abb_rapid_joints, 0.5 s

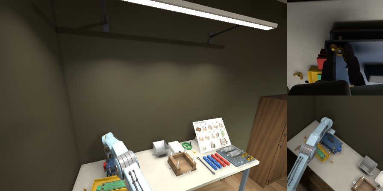R joints -19 71 -1 35 -19 73 -12, 776 244 95, 19 6 -98, 17 -98 -3, 15. Torso joints 582. Base. Camera 30 158 773, 94 -27 -21, -28 -96 0
MoveAbsJ [-19.2,71.1,-1.3,35.5,-19.0,72.8,-11.7], vmax, fine, tool0;
g_MoveTo 15.4;
Set_torso [581.8];
Set_base [0.0,0.0,0.0];

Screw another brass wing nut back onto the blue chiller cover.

MoveAbsJ [-20.9,70.9,-9.1,36.2,-9.7,70.7,35.2], vmax, fine, tool0;
g_MoveTo 11.4;
Set_base [0.2,0.0,0.0];
